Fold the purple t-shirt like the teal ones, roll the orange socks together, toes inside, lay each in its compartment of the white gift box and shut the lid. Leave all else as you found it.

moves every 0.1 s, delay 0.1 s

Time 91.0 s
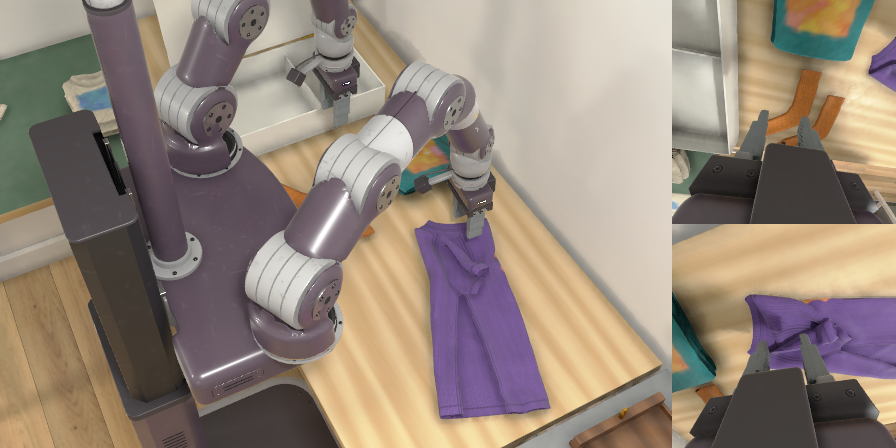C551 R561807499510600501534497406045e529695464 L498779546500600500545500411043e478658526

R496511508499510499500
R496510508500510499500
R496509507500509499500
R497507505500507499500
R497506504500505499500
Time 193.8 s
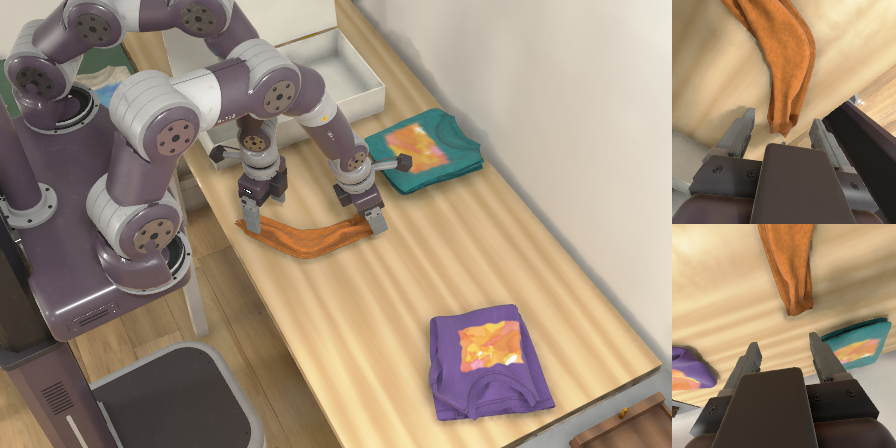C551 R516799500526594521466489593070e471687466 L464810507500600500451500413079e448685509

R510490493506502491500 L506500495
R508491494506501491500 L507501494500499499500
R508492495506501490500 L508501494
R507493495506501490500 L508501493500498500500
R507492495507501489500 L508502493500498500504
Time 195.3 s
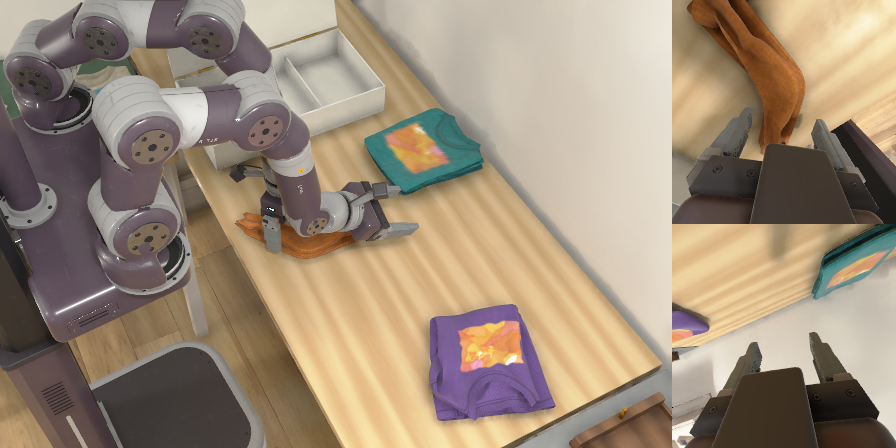C551 R530787492576548545461478589070e469693456 L474814500499600500455500411086e451692504

R503492496506501487500e507517501 L499505500e502503500
R503493496506501488500 L499506500
R503492496506501488500 L499507500
R503492496505501488500e509517503 L499507500
R502494497504501489500 L499507500
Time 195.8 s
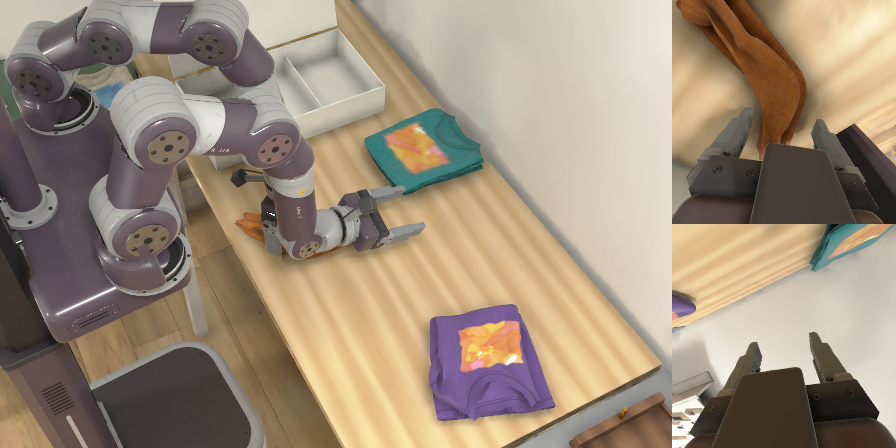C551 R533782489585522547457477588070e473703456 L474818500499600500455500411086e452696503

R502495497504501490500 L500507500
R502495497504501491500 L499506500
R501495498503501492500 L498505500
R500495498503501493500 L499504500
R500496499502501495500 L499504500
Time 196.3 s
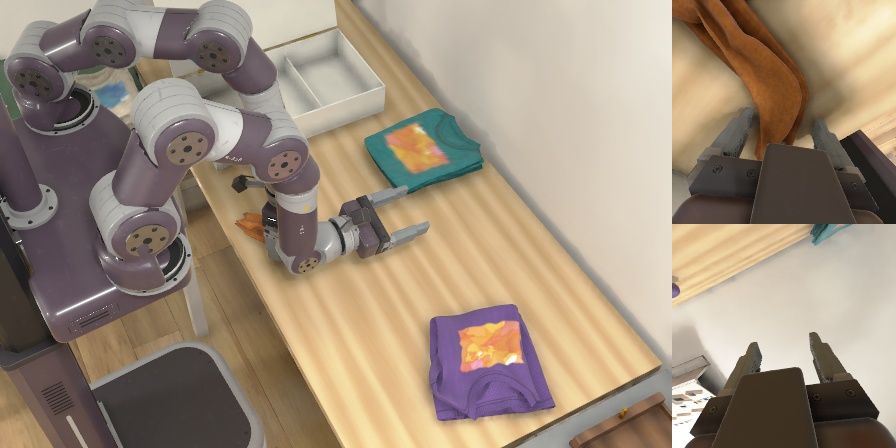C551 R534780487588507547455479587070e475709456 L474822500500600500455500411086e453698503

R500498499501501497500
R500498500501500497500 L499501500
R499498500
hold
hold
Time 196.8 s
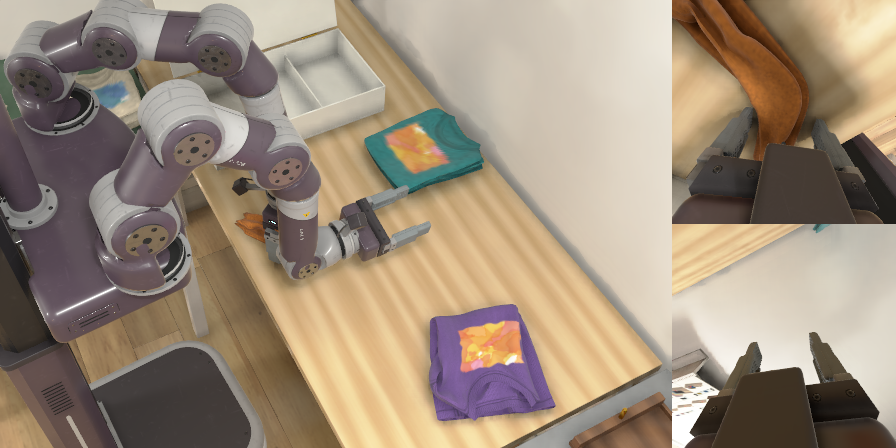C551 R535780487589500546455479587070e475712456 L474823500500600500455500411086e453700503

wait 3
R498499501 L498500501
hold
L499499501
hold
hold
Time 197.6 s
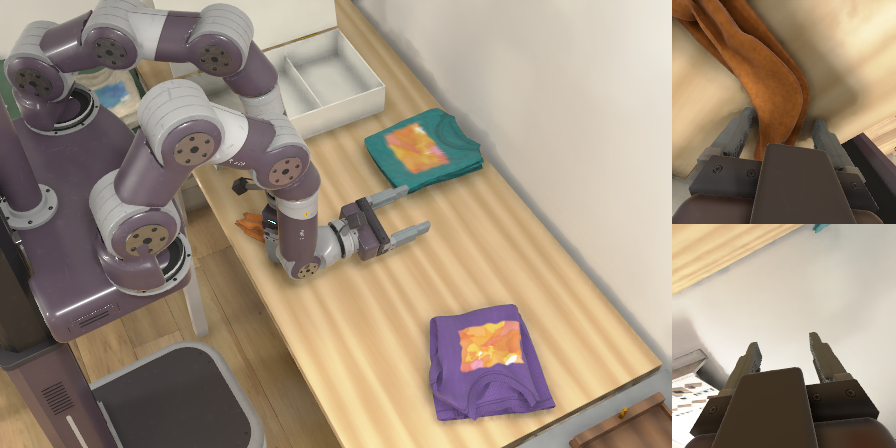C551 R535780487589500546455479587070e475712456 L474823500500600500455500411086e453700503

L499500501500500499490
L499500501500500499480
L499500501500500500500
hold
L499500501500500500490
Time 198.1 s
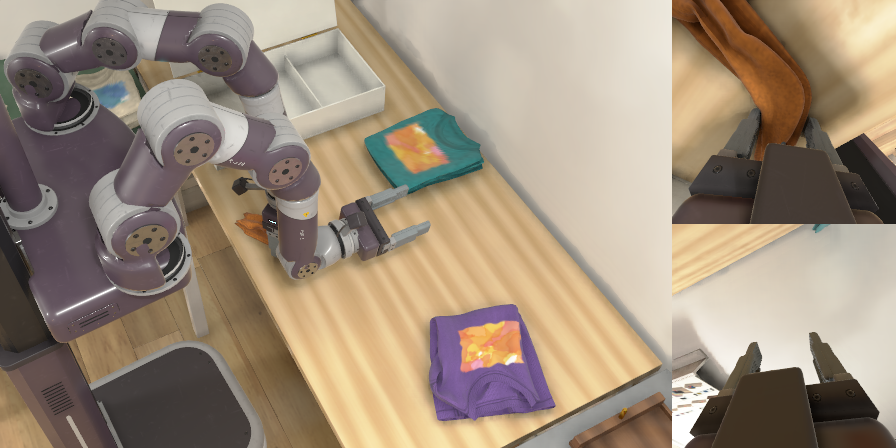C551 R535780487589500546455479587070e475712456 L474823500500600500455500411066e453700503

hold
hold
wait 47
L499499500500500500490
hold
L499499501500500500497
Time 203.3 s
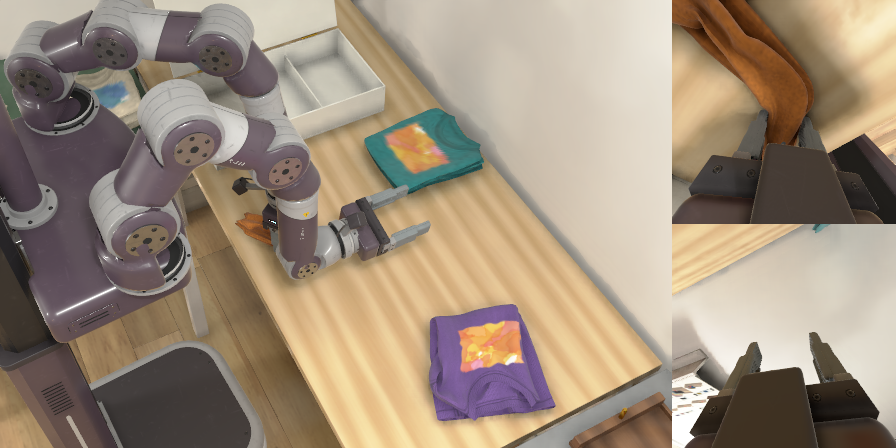C551 R535780487589500546455479587070e475712456 L474824500500600500455500411046e453700504

hold
L499499501500500500492
hold
hold
hold
L499500500500500499490
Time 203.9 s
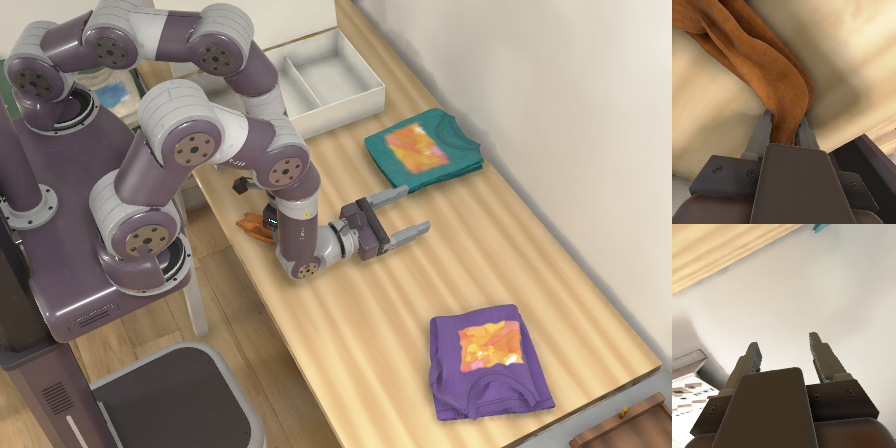C551 R535780487589500546455479587070e475712456 L474824501500600500455500411035e453700504

L500500501
L500499501500500500500
hold
hold
hold
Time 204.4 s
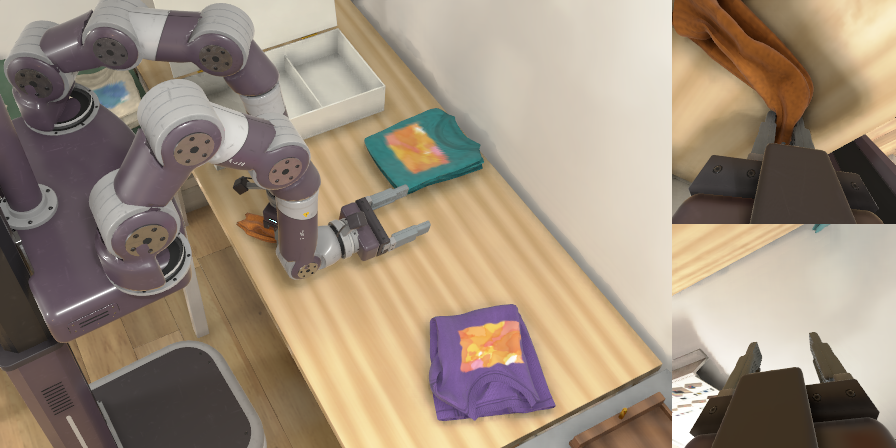C551 R535780487589500546455479587070e475712456 L475824501500600500455500411025e453700504

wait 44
L499499500500500500490
hold
L499500501500500500497
hold
L499499501500500500494
L499499501500500499494
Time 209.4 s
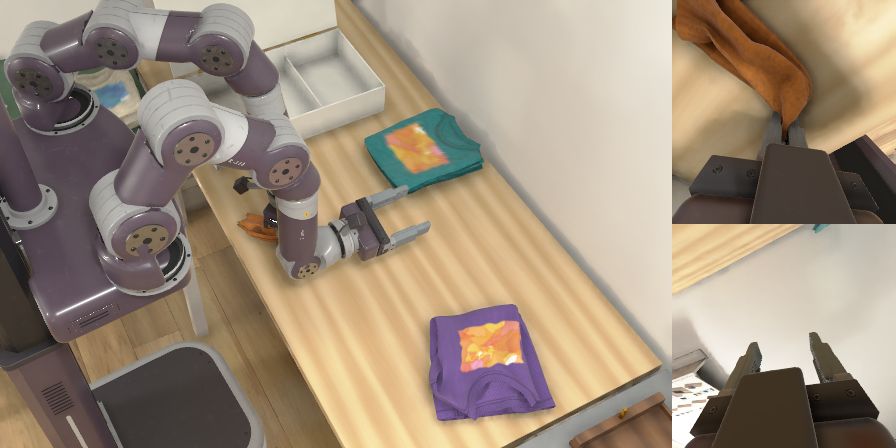C551 R535780487589500546455479587070e475712456 L475824501500600500455500411012e454700504

hold
L499499500500500500500
L499499500
hold
hold
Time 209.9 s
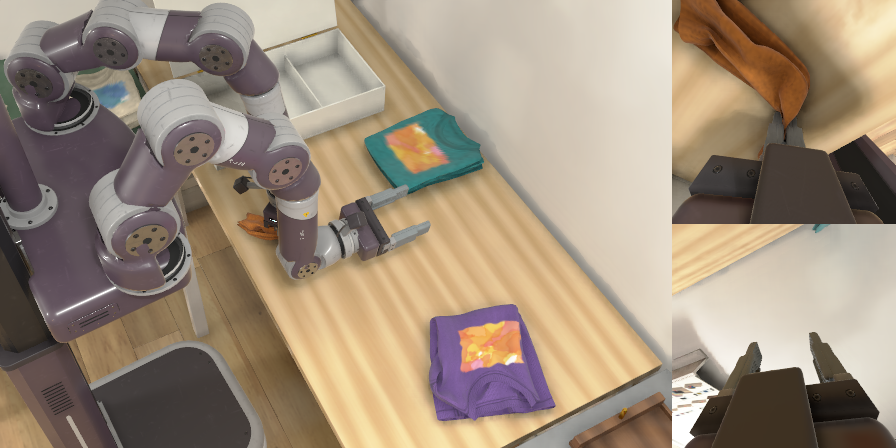C551 R535780487589500546455479587070e475712456 L475824501500600500455500411007e453700504

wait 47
L499498500
L499496501
L499492501500499500500
L499489501500498500500
L499487501500498500500
L499486502500498500500
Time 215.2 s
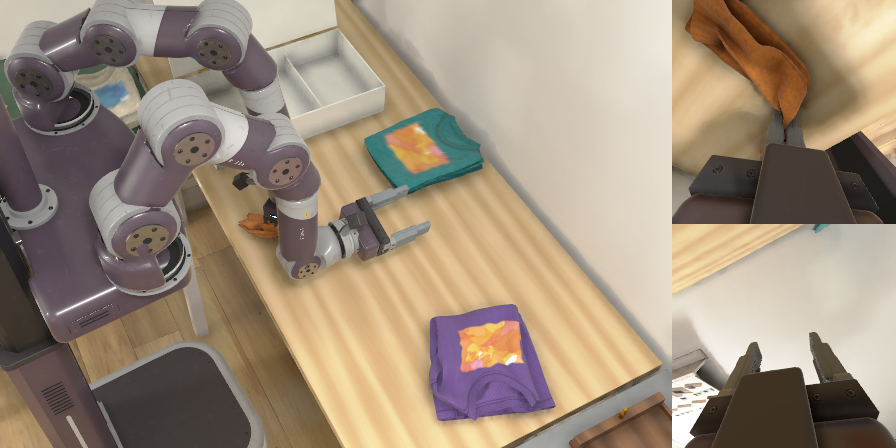C551 R535780487589500546455479587070e475712456 L475820501500600500457500410007e453698504

L500484502500497500500
L500482503500497500500
L499482503500497500500
L499483502500497500500
L500483502500497500500
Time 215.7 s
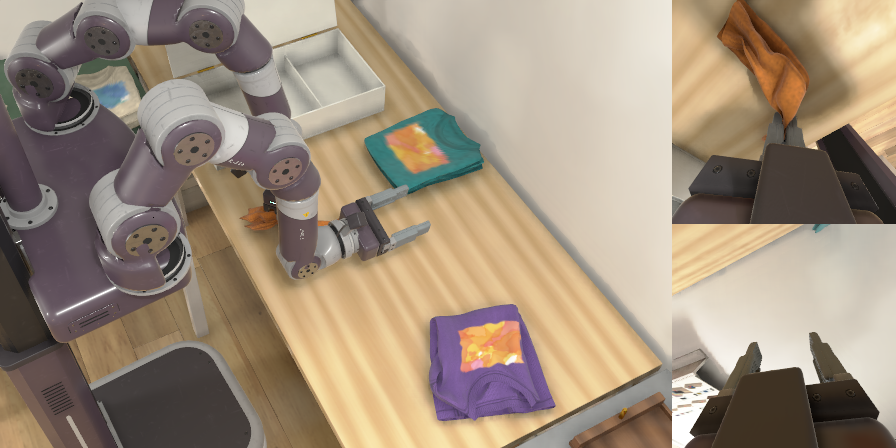C551 R535780487589500546455479587070e475712456 L475812503500600500461500408007e451690506

L500483503500496500500
L499484503500495500500
L499485504500494500500
L500485505500493500500
L500484506500491500500
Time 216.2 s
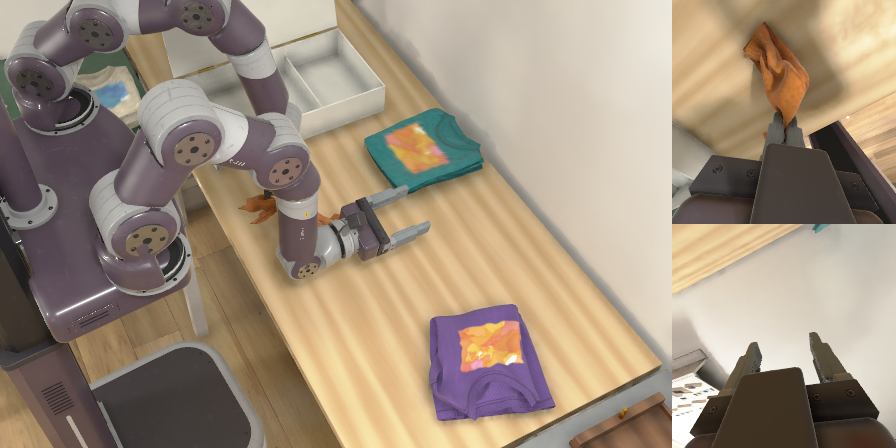C551 R535780487589500546455479587070e475712456 L475803504500600500471500404007e447682508

L500483506501489500500
L500483506501488500500
L500483507500488500500
L500483508500486500500
L500484508500485500500
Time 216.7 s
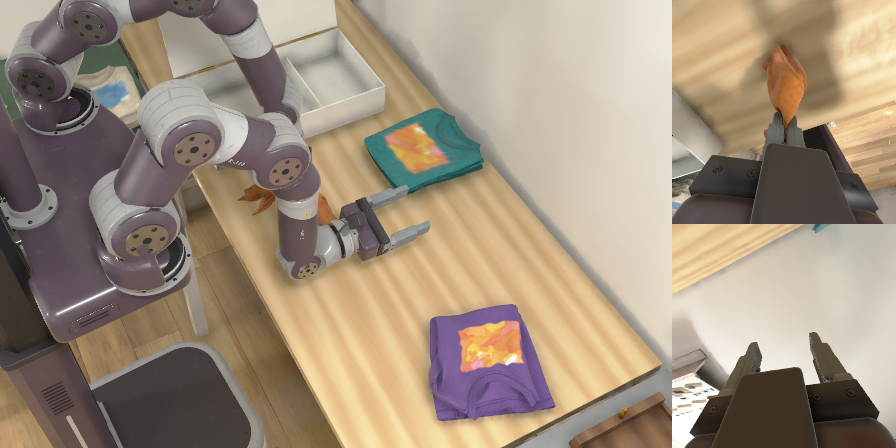C551 R535780487589500546455479587070e475712456 L476795508500600500490500401007e444676509

L500484508500485500500
L501483509500484500500
L501484509500483500500
L501485509500483500500
L500486509500483500500
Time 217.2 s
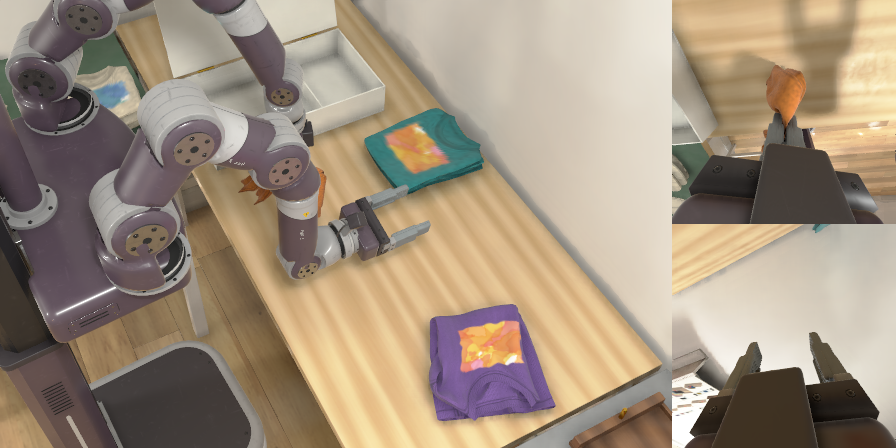C551 R535780487589500546455479587070e475712456 L477786513500600500522500402007e440670513

L501486509500483500500
L500487508500483501500
L501488508500484500500
L501490508500484500500
L500491507500484500500
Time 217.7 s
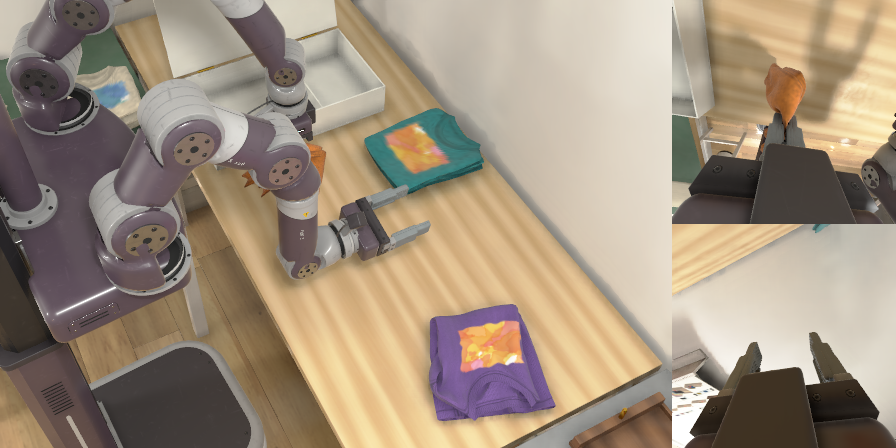C551 R535780487589500546455479587070e475712456 L478780516500600500547500412007e437666515

L500491507501484500500
L500491507501484500500
L501492508500484500500
L501492508500484500500
L500492508500483500500
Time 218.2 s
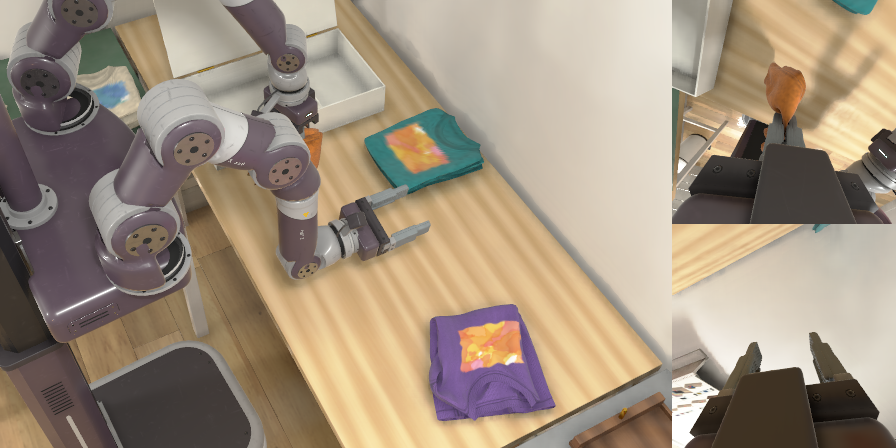C551 R535780487589500546455479587070e475712456 L478776520500600500571500430007e435664517

L500492508500482500500
L501492508500482500500
L501492508500482500500
L501493508500482500500
L500493508501482500500
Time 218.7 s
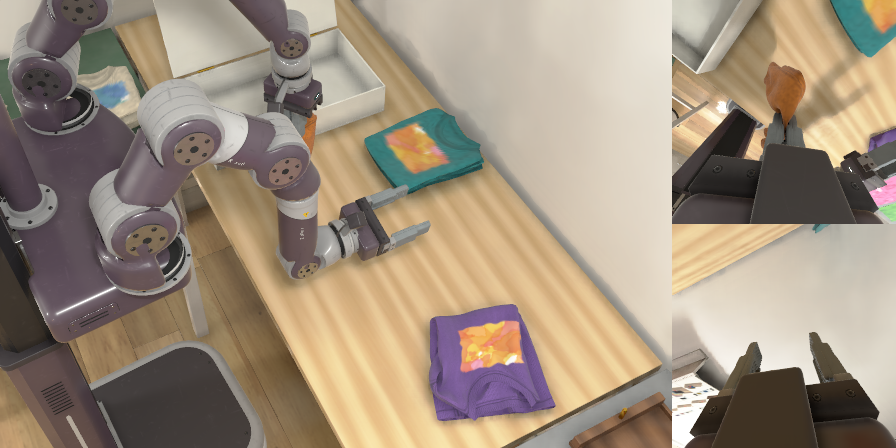C551 R535780487589500546455479587070e475712456 L479772525500600500590500456007e434663520

L500493508501482500500
L500494507500482499500
L501494507500482499500
L501494507500482500500
L500494507500483500500
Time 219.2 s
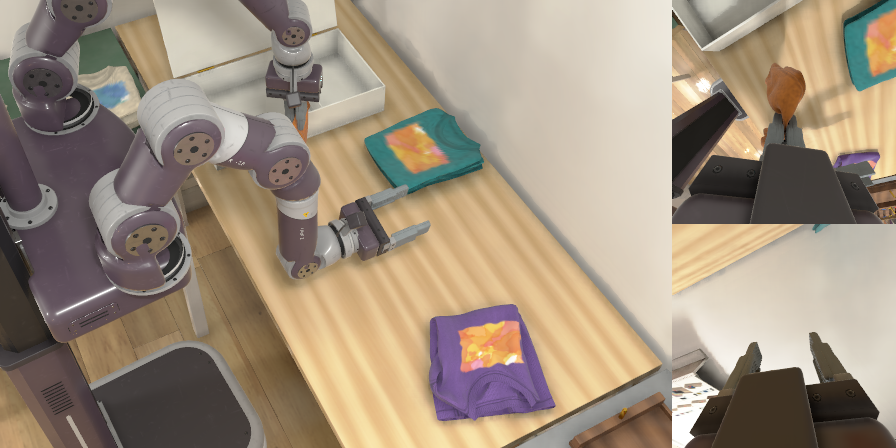C551 R535780487589500546455479587070e475712456 L480769529500600500599500488007e433662522

L500495507500483500500
L500495507500483500500
L500496506500483500500
L501496506500483500500
L501496506500484500500
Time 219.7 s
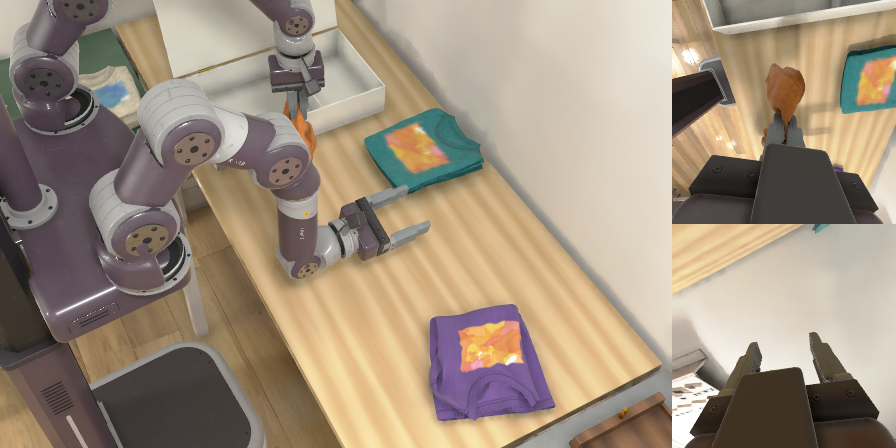C551 R535780487589500546455479587070e475712456 L481767532500600500598500519007e432661523

L500496505501485500500
L499497504501486500500
L500497504500486500500
L500498505500486499500
L500498504500486499500
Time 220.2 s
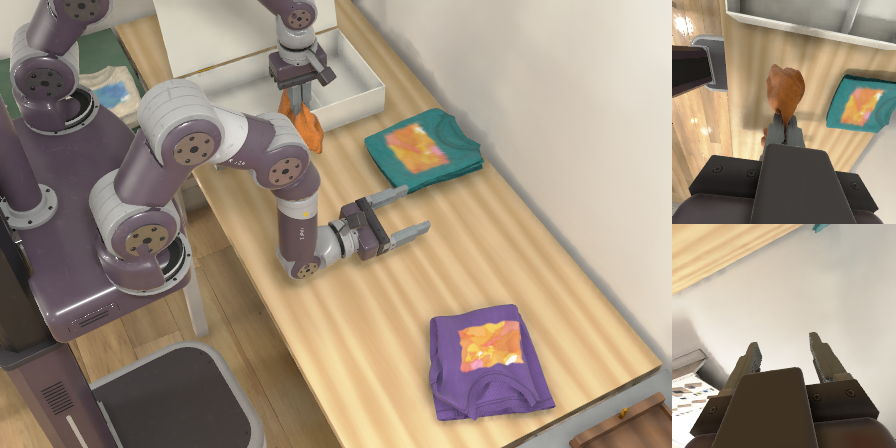C551 R535780487589500546455479587070e475712456 L481766535500600500589500545007e432661525

L499498504500485500500
L500498504500485500500
L500498504500485500500
L500498504500486500500
L499498504500486500500
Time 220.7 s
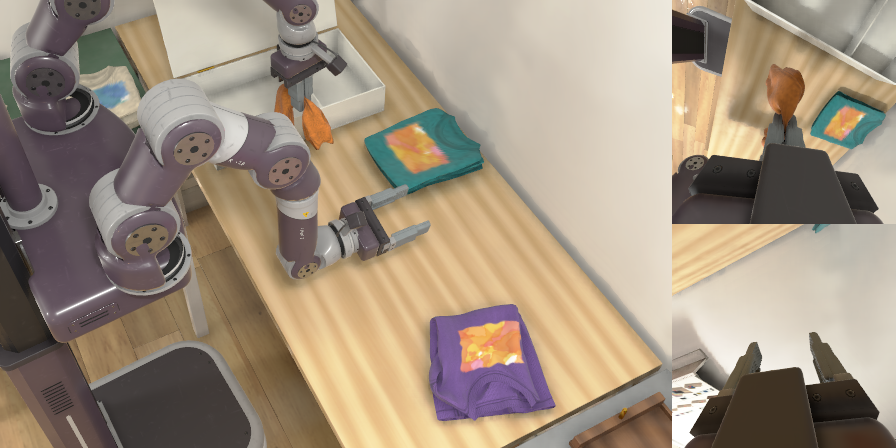C551 R535780487589500546455479587070e475712456 L482765537500600500574500567007e432661526

L499498503500486500500
L499498502500487500500
L500498502501489500500
L500499502501491500500
L499499502500492500500
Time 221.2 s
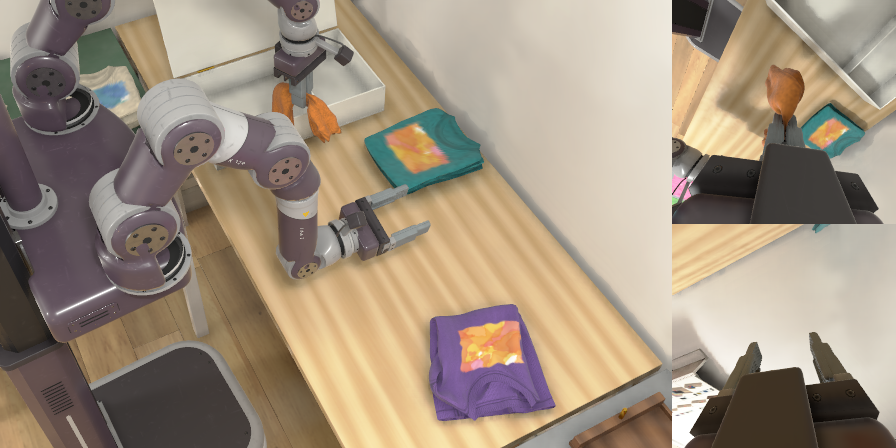C551 R535780487589500546455479587070e475712456 L482764539500600500557500582007e432661526

L499499502500494499500
L499499501500497499500
L499499500500498500500
hold
hold
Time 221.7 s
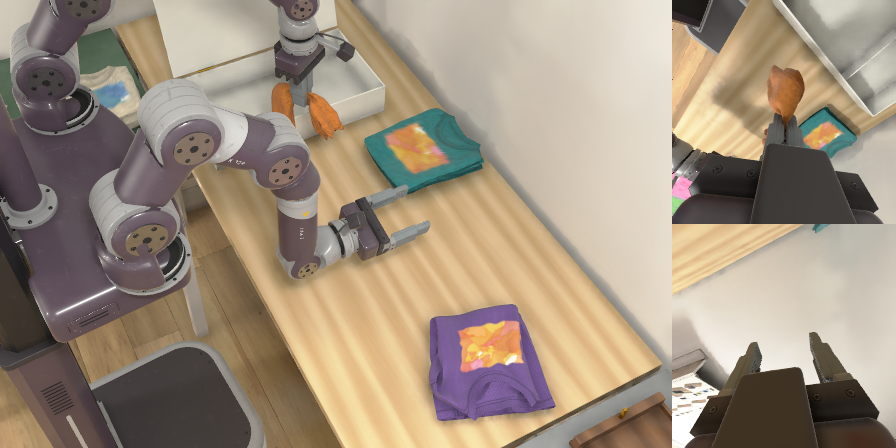C551 R535780487589500546455479587070e475712456 L482764539500600500551500586007e432661527

hold
hold
hold
hold
hold
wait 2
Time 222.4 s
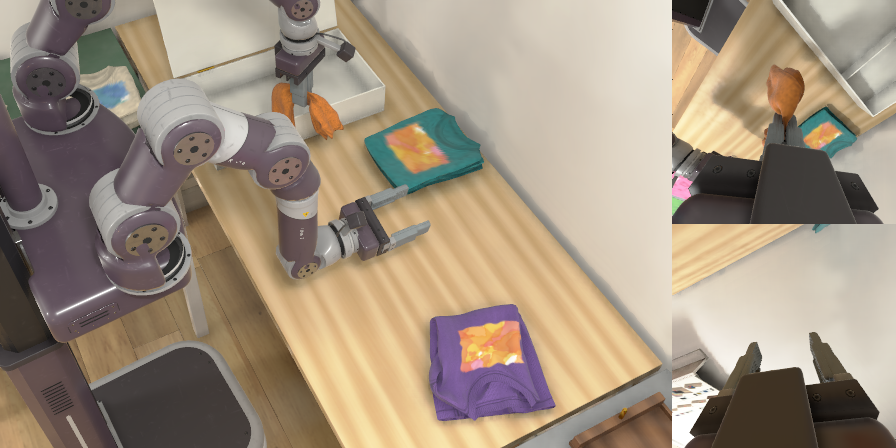C551 R535780487589500546455479587070e475712456 L482764539500600500551500586007e432662527

R498499501
R496499502500499500500
R493499504500498500500 L498500500500501501500
R490499506500497500500 L498501500501501501500
R487499507500496500500 L499501500501501501500
R484499508500496500503 L499502500501501502500
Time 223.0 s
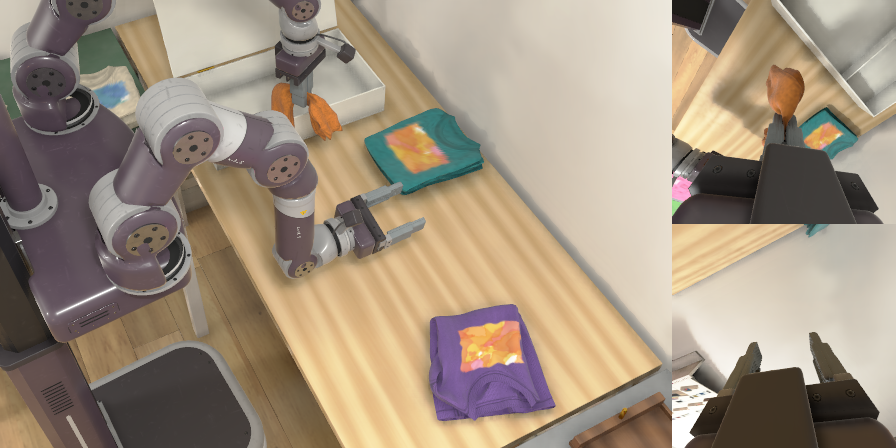C551 R531780490587500550451479585070e474712457 L482765539499600501552500585007e432662527

R483500510500495500500e499500506 L499502501501501502500
R482500511500494500500e500501507 L498503501502502502500
R480500512500494500500e498501507 L498503500502502502500
R479500513500494500500e496502508 L498503500502502503500e504503499
R478499513500494499500 L498503500502502503500
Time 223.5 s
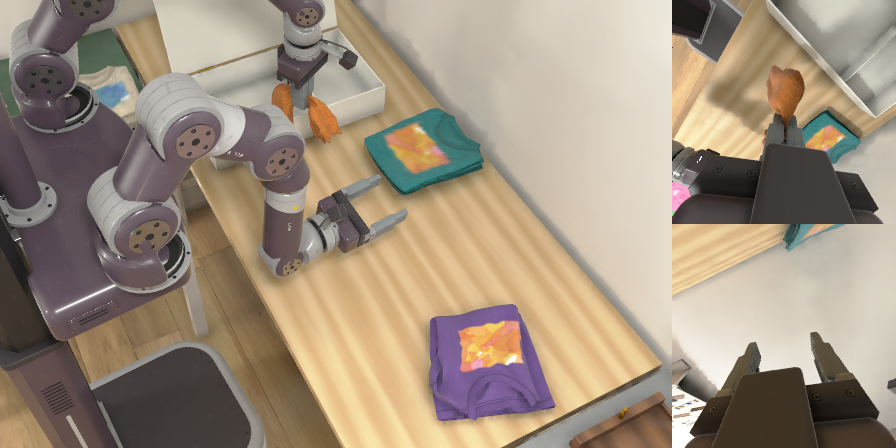C551 R522780495582500557444479580073e473711460 L482767540495600504554500584007e434663526

R478500513500494500500 L499503501502502503500
R478499514501494500500 L499503501502502503500
R478500513501494500503e497502513 L498503501502502503500e504505500
R479500513500495499500 L498504500502502503500
R480500513500496499500 L498504500502503503500
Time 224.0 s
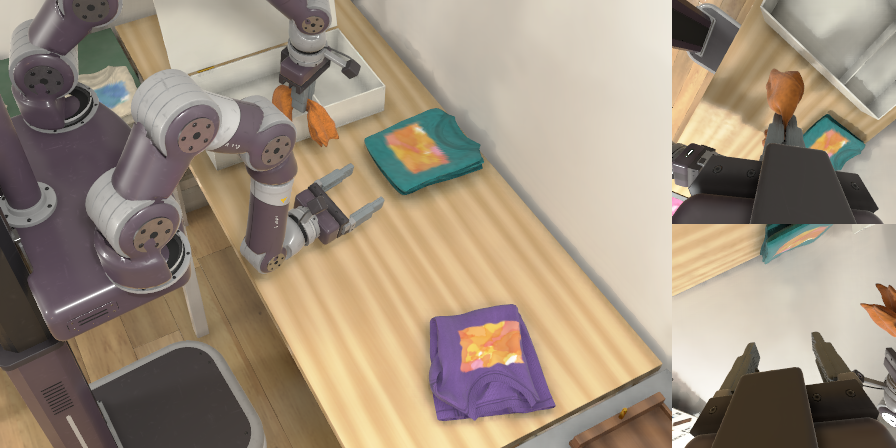C551 R510780503576500566436479574076e469712467 L482769540489599508558500581007e437666525

R480499513500496500500 L499503500502503503500
R478499513500496500500 L499503500502502502500
R477500515500496499500 L498503500503502502500
R475500517500496499503 L498503501503502503500
R475500518500496500500 L499503501502502503500
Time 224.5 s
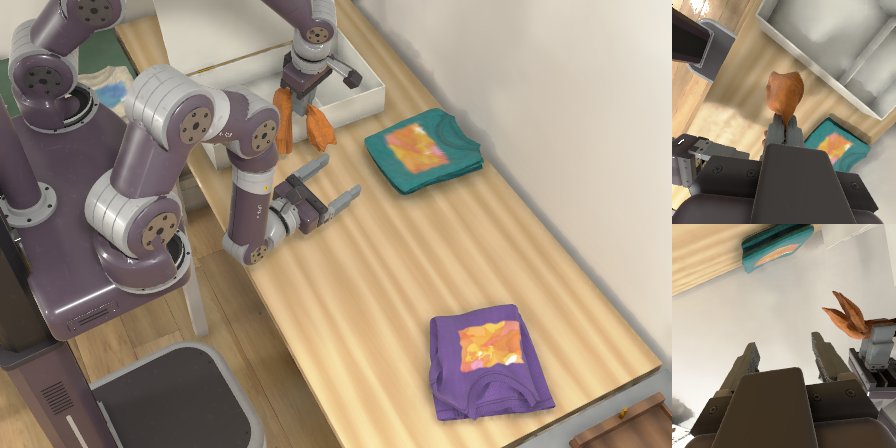C551 R500781510571500570431480570076e463713472 L481771540485598512562500579007e439668525

R474500518499496500500 L499503500502502502500
R475500518499496499500 L498502499
R477499517500496499500 L498501500501501501500
R479499514 L499501500501502502500
R483500512500498500500 L499501500
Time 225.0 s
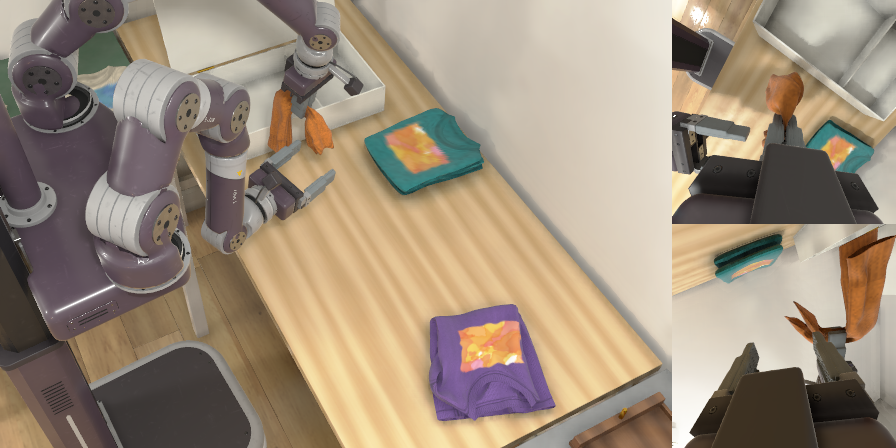C551 R487781519567500574427480565079e452713480 L481772541481597515564500577007e441670524

R487500509 L499501500
R491500506500498500500 L499500500501500500500
hold
R498499500
hold
